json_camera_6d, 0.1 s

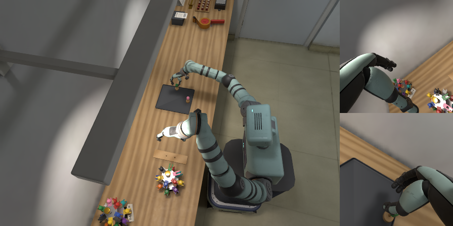R 45 -222 1721, -4 72 69, -95 -25 20, 33, tips 13 17 104, 18 62 105, 3 62 106. L 8 106 927, 6 49 87, 99 7 -10, 81, tips 13 10 103, 18 -89 104, 3 -90 105. Base. Camera 1498, -6 -49 -87
{"right": {"position": [0.045, -0.222, 1.721], "rotation": [-0.317, 0.650, -0.690, -0.948, -0.247, 0.202], "gripper": 0.033, "thumb": [0.013, 0.017, 0.104], "index": [0.018, 0.062, 0.105], "middle": [0.003, 0.062, 0.106]}, "left": {"position": [0.008, 0.106, 0.927], "rotation": [0.113, -0.866, 0.487, 0.992, 0.071, -0.104], "gripper": 0.081, "thumb": [0.013, 0.010, 0.103], "index": [0.018, -0.089, 0.104], "middle": [0.003, -0.090, 0.105]}, "base": [0.000, 0.000, 0.000]}

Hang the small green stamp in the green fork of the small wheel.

{"right": {"position": [0.051, -0.247, 1.743], "rotation": [-0.353, 0.647, -0.676, -0.935, -0.279, 0.221], "gripper": 0.033, "thumb": [0.013, 0.016, 0.104], "index": [0.018, 0.063, 0.105], "middle": [0.003, 0.062, 0.106]}, "left": {"position": [0.008, 0.106, 0.927], "rotation": [0.113, -0.867, 0.485, 0.992, 0.070, -0.105], "gripper": 0.081, "thumb": [0.013, 0.010, 0.103], "index": [0.018, -0.089, 0.104], "middle": [0.003, -0.090, 0.105]}, "base": [0.000, 0.000, 0.000]}
